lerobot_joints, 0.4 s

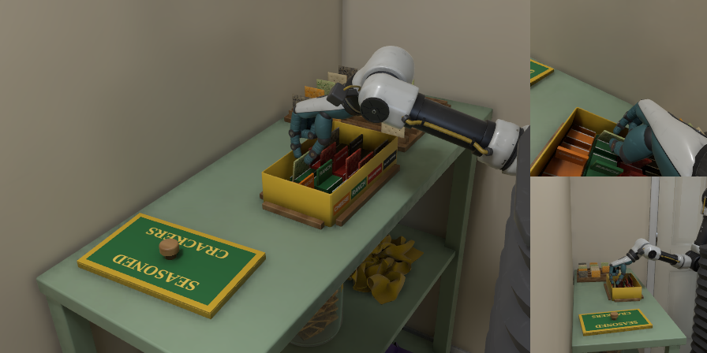R joints 2 11 108 -2 -62 31, 491 -302 63, 24 10 -97, 90 -39 18, 2, tips 15 34 124, 16 57 125, 7 45 63, -10 43 55, -22 42 51. Torso joints 428. Base. Camera 186 629 589, 33 -80 -50, -93 -35 -5
{"j1.pos": 1.8, "j2.pos": 10.6, "j3.pos": 107.9, "j4.pos": -2.1, "j5.pos": -62.2, "j6.pos": 30.5, "grip.pos": 2, "thumb_x.pos": 15.4, "thumb_y.pos": 33.8, "thumb_z.pos": 123.8, "index_x.pos": 16.5, "index_y.pos": 57.4, "index_z.pos": 125.1, "middle_x.pos": 6.7, "middle_y.pos": 44.5, "middle_z.pos": 63.0, "ring_x.pos": -10.3, "ring_y.pos": 42.8, "ring_z.pos": 55.5, "little_x.pos": -22.1, "little_y.pos": 41.9, "little_z.pos": 50.6, "t1.pos": 427.7, "forward.pos": 0.0, "left.pos": 0.0, "turn_left.pos": 0.0}

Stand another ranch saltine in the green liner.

{"j1.pos": 2.3, "j2.pos": 10.9, "j3.pos": 109.2, "j4.pos": -1.8, "j5.pos": -64.1, "j6.pos": 30.5, "grip.pos": 5, "thumb_x.pos": 15.5, "thumb_y.pos": 33.2, "thumb_z.pos": 123.8, "index_x.pos": 16.0, "index_y.pos": 60.4, "index_z.pos": 125.1, "middle_x.pos": 6.7, "middle_y.pos": 43.9, "middle_z.pos": 69.3, "ring_x.pos": -10.3, "ring_y.pos": 41.1, "ring_z.pos": 61.1, "little_x.pos": -21.6, "little_y.pos": 39.8, "little_z.pos": 55.1, "t1.pos": 427.7, "forward.pos": 0.0, "left.pos": 0.1, "turn_left.pos": 0.0}
